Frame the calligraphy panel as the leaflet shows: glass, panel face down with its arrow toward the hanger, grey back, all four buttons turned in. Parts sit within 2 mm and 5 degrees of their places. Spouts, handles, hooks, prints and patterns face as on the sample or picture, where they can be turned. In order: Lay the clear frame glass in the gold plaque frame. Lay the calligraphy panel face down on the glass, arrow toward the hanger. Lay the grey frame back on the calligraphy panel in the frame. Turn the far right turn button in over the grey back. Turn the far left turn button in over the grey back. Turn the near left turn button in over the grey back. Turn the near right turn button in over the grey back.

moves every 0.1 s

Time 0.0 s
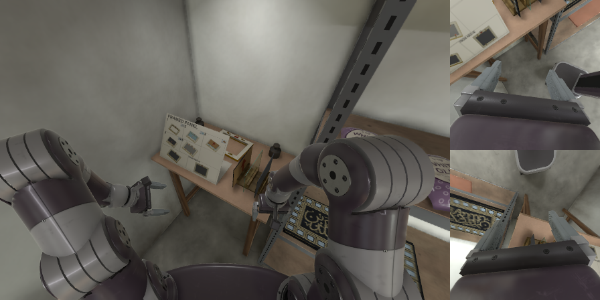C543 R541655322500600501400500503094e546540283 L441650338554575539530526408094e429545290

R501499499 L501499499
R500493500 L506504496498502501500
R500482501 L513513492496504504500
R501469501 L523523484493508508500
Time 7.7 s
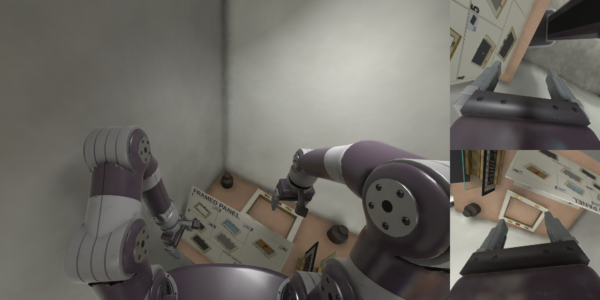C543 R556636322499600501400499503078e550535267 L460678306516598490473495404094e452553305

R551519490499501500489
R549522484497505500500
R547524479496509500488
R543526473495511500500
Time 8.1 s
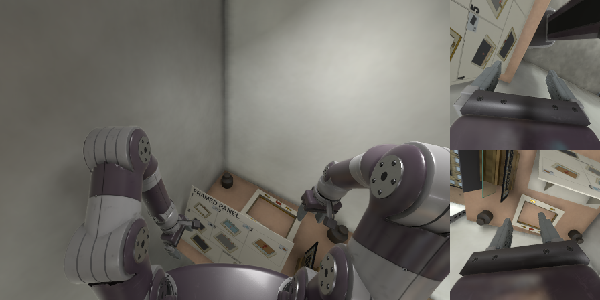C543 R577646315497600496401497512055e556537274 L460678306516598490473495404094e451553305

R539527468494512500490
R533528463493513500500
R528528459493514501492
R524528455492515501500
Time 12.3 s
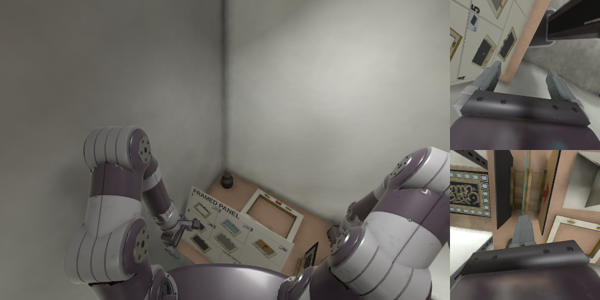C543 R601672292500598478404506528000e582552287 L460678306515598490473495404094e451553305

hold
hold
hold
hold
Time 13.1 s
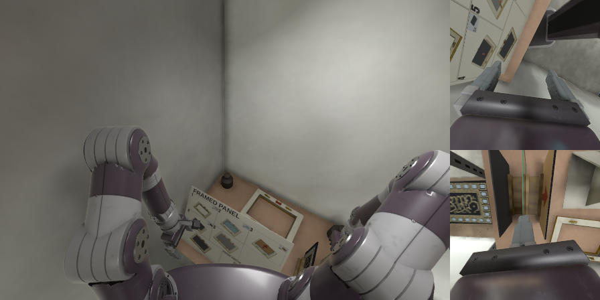C543 R599674288494597477408504540000e584553286 L460678306515598490473495404094e451553305

R492518479498513502500
R493522484499509501528
R495523489499505501500
R495521492
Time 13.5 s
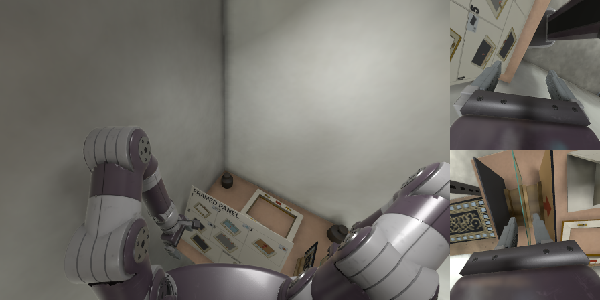C543 R596684281488596476415503553033e592560287 L460678306515598490473495404094e451553305

R497516495
R498510496
R498505498501500499500
hold
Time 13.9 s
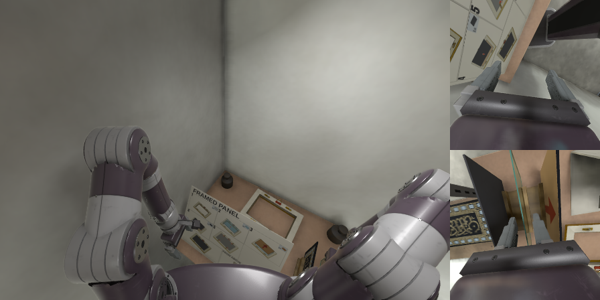C543 R596689279488596476415503553033e594565287 L460678306515598490473495404094e451553305

R499499499
R499499499500500500466
hold
hold
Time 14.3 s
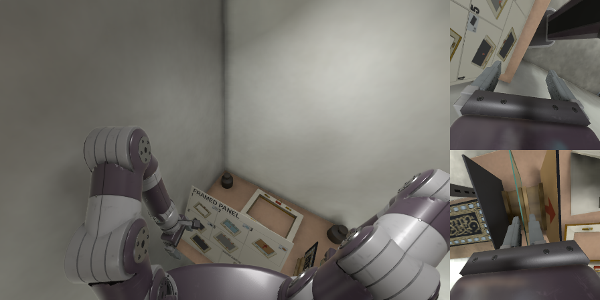C543 R596689279489597477415503553004e594565287 L460678306515598490473495404094e451553305

hold
R498498500
R498494500
R498490500
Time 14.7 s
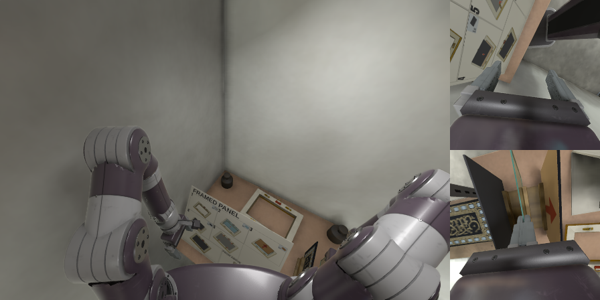C543 R595689279489597477415503553001e593564287 L460678306515598490473495404094e451553305

R499487500
R499488499
hold
hold
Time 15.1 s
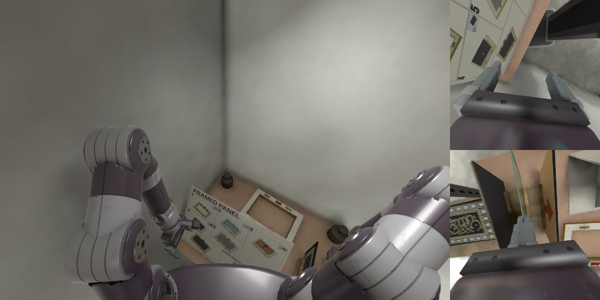C543 R596685279489597477416503553001e592561286 L460678306515598490473495404094e451553305

hold
R499488500
R499476500
R499465499
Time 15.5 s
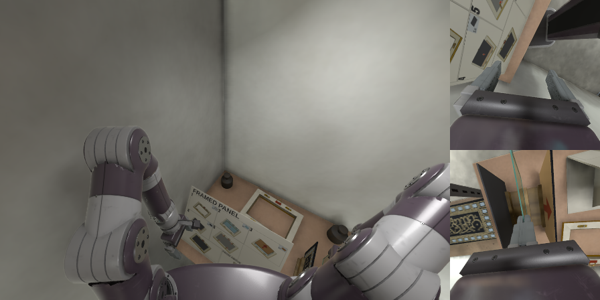C543 R595680279489597477415503553001e589557284 L460678306515598490473495404094e451553305

R500458500500499500500
R504456510500492498500
R508460523501483496500
R513471540501478495500
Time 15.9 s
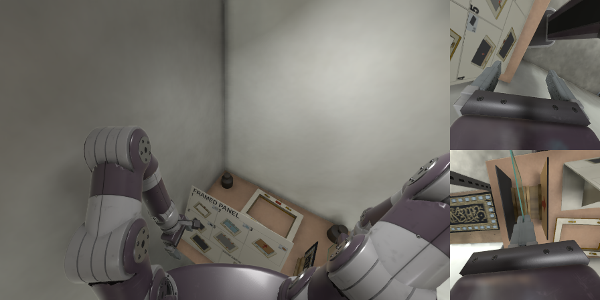C543 R598662284495597477410505542001e576545279 L460678306515598491473495404094e451553306

R515484552502476495500
R513495558502476495500
R509501560502476495500
R502506560503475494500
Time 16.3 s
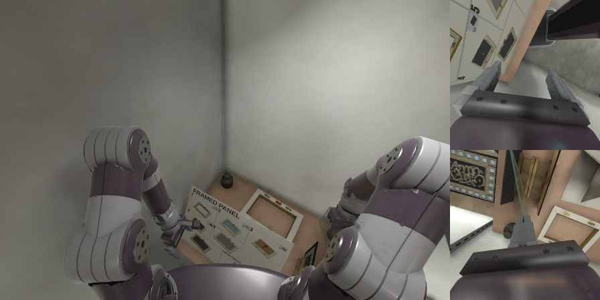C543 R602658305508597478401511513001e572546288 L460678306515598491473495404094e451553305

R494510559503475494500
R485513556503475495500
R478515553503476495500
R471518549503476495500
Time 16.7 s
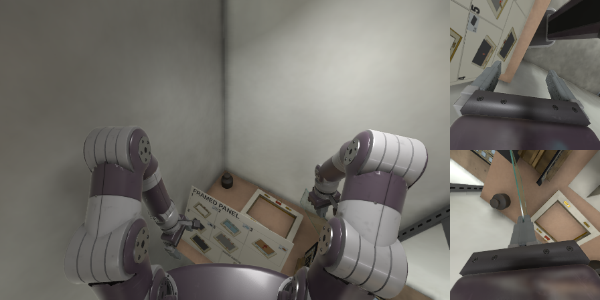C543 R597664332524596488406520473001e567553301 L460678306515598490473495404094e451553305

R465520544503476495500
R460521540503476495500
R457522536503477495500
R458522531503478496500
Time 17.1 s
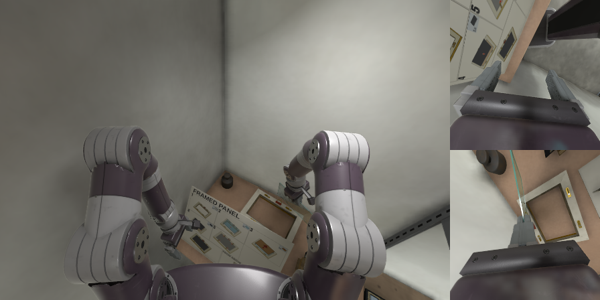C543 R581673350534594501422528444001e556561312 L460678306515598490473495404094e451553305

R462522526502479496500
R472520518502482497500
R483517510502487498500
R493510504501492499500
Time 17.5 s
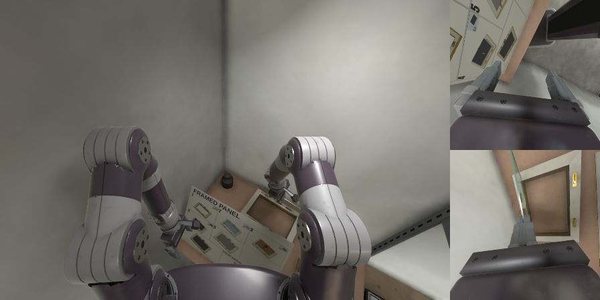C543 R569682359537592512440534427001e548568317 L460678306515598490473495404094e452552305

R498503500
hold
hold
hold
hold
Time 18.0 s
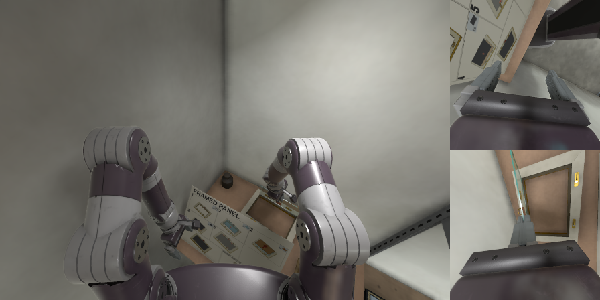C543 R569683359537592513442534425001e548569317 L460678306515598490473495404094e451553305

hold
R501499499
hold
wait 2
R499501500501501499500
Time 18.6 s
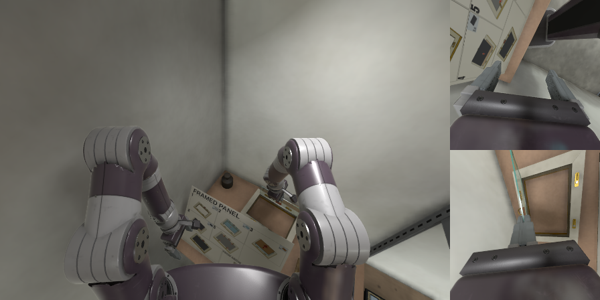C543 R569683359537592513442534425001e548569317 L460678306515598490473495404094e451553305

R497504501502501499500
R498508500
R500509500
R501509499
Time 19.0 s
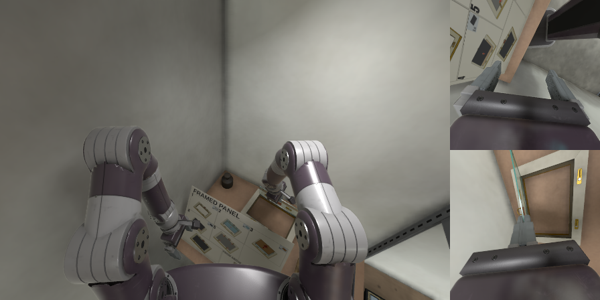C543 R569686360538592514442535427001e547572319 L460678306515598490473495404094e452553305

R502508499
R503505500
R503502500500500499500
R501501501499501498500
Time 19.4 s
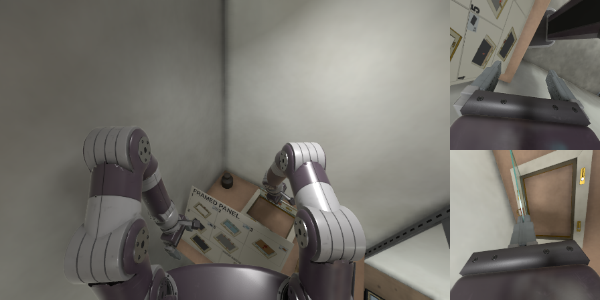C543 R569689360538591514442535427001e548575320 L460678306515598490473495404094e451553305

R498502502498501497500
R497502502
R498502502499501498540
R499501501499501499540
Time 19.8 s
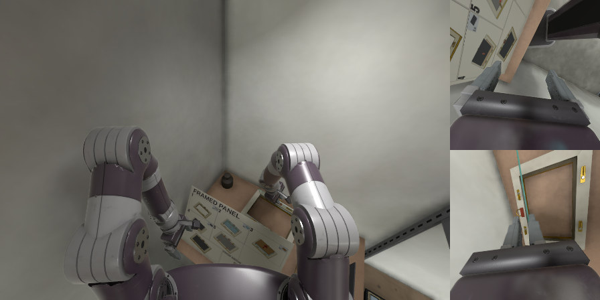C543 R569691361541590511442535427018e546577322 L460678306515598490473495404094e452553305

R500499500500500500540
R500499499501500500538
hold
hold
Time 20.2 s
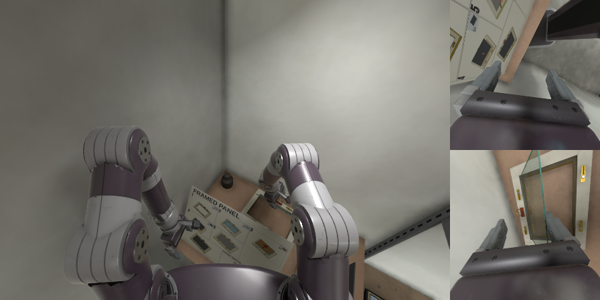C543 R569691362541590511442536427079e546577322 L460678306515598490473495404094e451553305

R500500498
R496504493
R492510488
R488515484
